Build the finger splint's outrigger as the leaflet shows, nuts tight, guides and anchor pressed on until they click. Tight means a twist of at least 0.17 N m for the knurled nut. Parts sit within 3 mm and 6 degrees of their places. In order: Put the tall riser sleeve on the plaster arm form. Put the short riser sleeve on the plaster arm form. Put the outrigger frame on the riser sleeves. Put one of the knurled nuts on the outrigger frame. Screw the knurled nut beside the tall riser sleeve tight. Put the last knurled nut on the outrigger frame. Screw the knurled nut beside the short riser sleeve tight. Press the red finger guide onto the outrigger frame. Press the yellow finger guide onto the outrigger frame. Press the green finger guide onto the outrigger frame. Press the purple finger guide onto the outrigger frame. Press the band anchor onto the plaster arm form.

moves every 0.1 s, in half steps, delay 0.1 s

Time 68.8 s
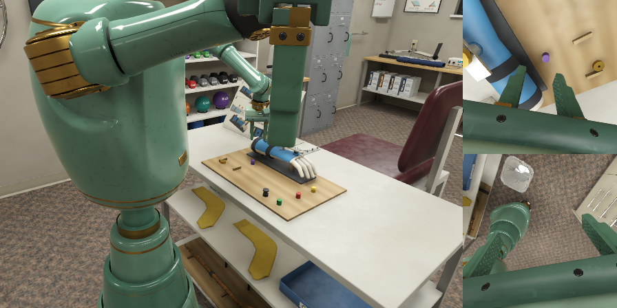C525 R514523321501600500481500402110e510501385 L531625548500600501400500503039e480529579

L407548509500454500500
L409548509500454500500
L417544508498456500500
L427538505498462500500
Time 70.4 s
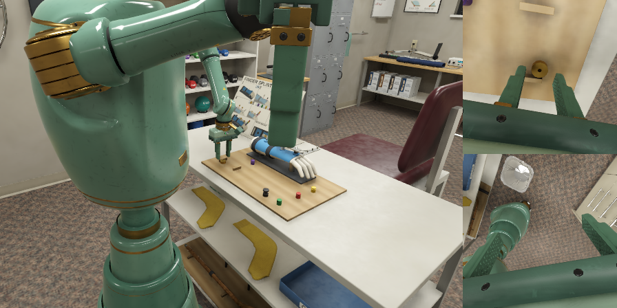C525 R514523321501600500481500402110e510501385 L499647551500600500415500447039e475529580

L500522500
L500512500
hold
hold
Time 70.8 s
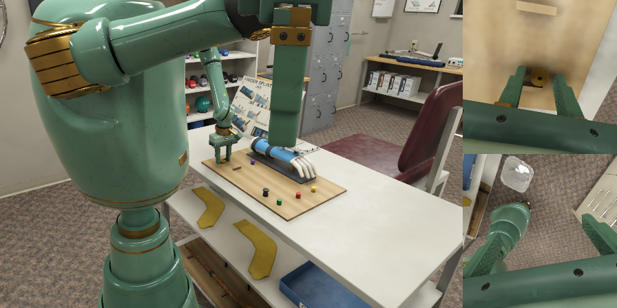C525 R514523321501600500481500402110e510501385 L499651551500600500415500447039e478533580

L500498500500500500475
hold
L500500500
hold
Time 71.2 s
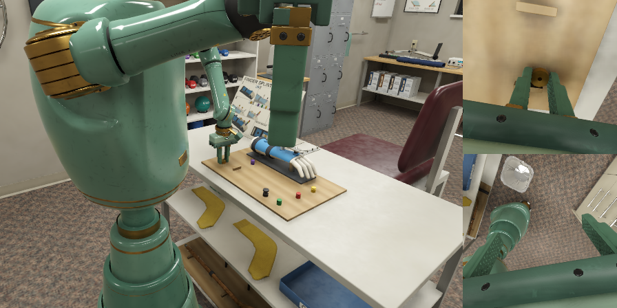C525 R514523321501600500481500402110e510501385 L499651550500600500415500447023e478533580

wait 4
L498502502
hold
hold
L502486500502492500500
L510472499500480500500
L537462489500458500500
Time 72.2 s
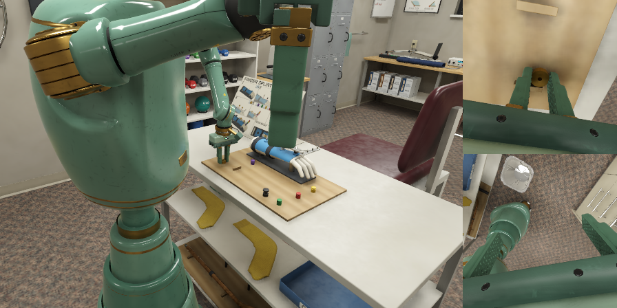C525 R514523321501600500481500402110e510501385 L499650551500600500416500445023e477532580

L566458481500438500500
L584454476500424500500
L590454475500418500500
L590454475500416498500
